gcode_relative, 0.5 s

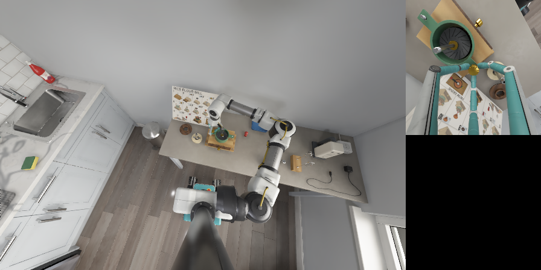R 497 -20 140, 0 0 -100, -18 98 0, 21, tips 0 -16 199, 15 9 199, -14 9 199. Base. Camera 44 1 1073, 40 5 -91, 11 -99 0

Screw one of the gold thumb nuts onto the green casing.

G91 G1 X0.3 Y-0.3 Z0.1 A0.1 B0.0 C-8.0 S5.8
M100 (thumb) 0.0 -4.5 2.5
M100 (index) 5.7 3.3 3.0
M100 (middle) -6.2 4.0 3.0
